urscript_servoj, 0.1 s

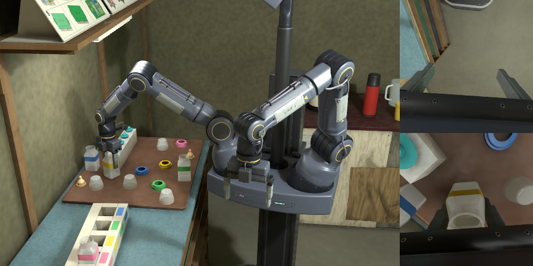R joints 66 37 -35 82 28 49 -90, 76 -694 74, 0 0 -100, 30 95 0, 54. L joints -36 34 -6 88 -15 69 38, 445 14 279, 0 0 -100, 0 100 0, 110. Torso joints 562. Base. Camera 1516 304 988, -84 -34 -41, -37 93 -1
servoj([1.1514, 0.6419, -0.6092, 1.4283, 0.4910, 0.8518, -1.5634]) # right
rq_move(131) # right
servoj([-0.6247, 0.5925, -0.0993, 1.5416, -0.2610, 1.2057, 0.6549]) # left
rq_move(0) # left
set_torso([0.562])
set_base([0.000, 0.000, 0.0000])

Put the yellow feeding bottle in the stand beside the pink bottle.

servoj([1.0810, 0.5627, -0.6401, 1.4605, 0.4320, 0.8911, -1.5222]) # right
rq_move(140) # right
set_base([0.000, 0.000, 0.0005])
